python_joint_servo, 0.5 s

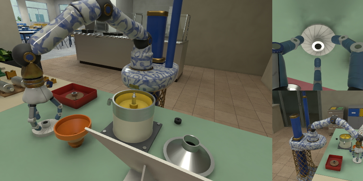R joints 10 60 -8 66 8 54 -109, 637 -145 45, 0 -1 -100, 0 100 -1, 70, tips 0 -43 147, 38 21 147, -37 21 147. Torso joints 555. Base. Camera 893 372 400, -82 -39 -42, -45 89 4
arm.servo_j([0.168, 1.044, -0.141, 1.151, 0.143, 0.950, -1.897])
arm.gripper.move(0.070)
arm.move_thumb(0.000, -0.043, 0.147)
arm.move_index(0.038, 0.021, 0.147)
arm.move_middle(-0.037, 0.021, 0.147)
torso.move(0.555)
base.move(0.000, 0.000, 0.000)

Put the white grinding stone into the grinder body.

arm.servo_j([0.170, 1.063, -0.138, 1.152, 0.143, 0.928, -1.896])
arm.gripper.move(0.067)
arm.move_thumb(0.000, -0.040, 0.147)
arm.move_index(0.035, 0.020, 0.147)
arm.move_middle(-0.034, 0.020, 0.147)
